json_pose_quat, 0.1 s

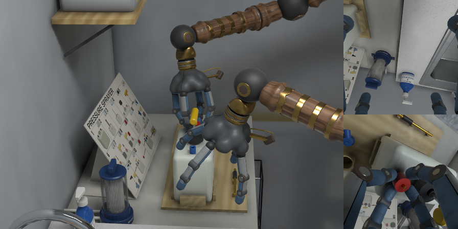R 619 231 207, -26 19 -95, -9 97 22, 28, tips 0 -23 179, 25 0 180, 0 24 179, -24 0 179. L 403 543 268, 36 4 -93, -91 23 -35, 195, tips 0 110 179, 110 0 179, 0 -110 179, -110 0 179. Base. Camera -190 1672 1084, 47 -76 -45, -86 -52 -3
{"right": {"position": [0.619, 0.231, 0.207], "rotation": [0.125, 0.061, -0.985, -0.106], "gripper": 0.028, "thumb": [0.000, -0.023, 0.179], "index": [0.025, 0.000, 0.180], "middle": [0.000, 0.024, 0.179], "ring": [-0.024, 0.000, 0.179]}, "left": {"position": [0.403, 0.543, 0.268], "rotation": [0.159, -0.613, 0.768, -0.098], "gripper": 0.195, "thumb": [0.000, 0.110, 0.179], "index": [0.110, 0.000, 0.179], "middle": [0.000, -0.110, 0.179], "ring": [-0.110, 0.000, 0.179]}, "base": [0.000, 0.000, 0.000]}

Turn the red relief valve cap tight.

{"right": {"position": [0.618, 0.231, 0.207], "rotation": [0.120, 0.018, -0.986, -0.113], "gripper": 0.026, "thumb": [0.000, -0.023, 0.178], "index": [0.021, 0.000, 0.179], "middle": [0.000, 0.023, 0.179], "ring": [-0.020, 0.000, 0.179]}}
